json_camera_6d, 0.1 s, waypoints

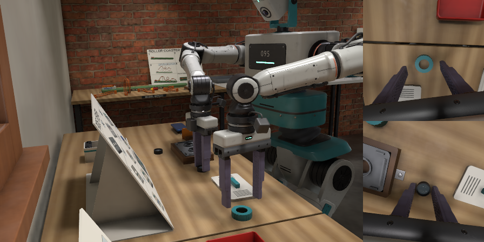R 67 142 1100, 4 97 23, 44 19 -88, 40. L 144 180 803, 4 97 23, -89 14 -43, 78. Base. Camera 416, -4 -97 -23
{"right": {"position": [0.067, 0.142, 1.100], "rotation": [0.899, -0.134, 0.417, 0.436, 0.194, -0.879], "gripper": 0.040}, "left": {"position": [0.144, 0.180, 0.803], "rotation": [0.445, 0.190, -0.875, -0.894, 0.138, -0.425], "gripper": 0.078}, "base": [0.000, 0.000, 0.000]}

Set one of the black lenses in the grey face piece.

{"right": {"position": [0.067, 0.142, 1.100], "rotation": [0.900, -0.136, 0.415, 0.435, 0.191, -0.880], "gripper": 0.029}, "left": {"position": [0.144, 0.180, 0.803], "rotation": [0.441, 0.190, -0.877, -0.896, 0.142, -0.420], "gripper": 0.078}, "base": [0.000, 0.000, 0.000]}
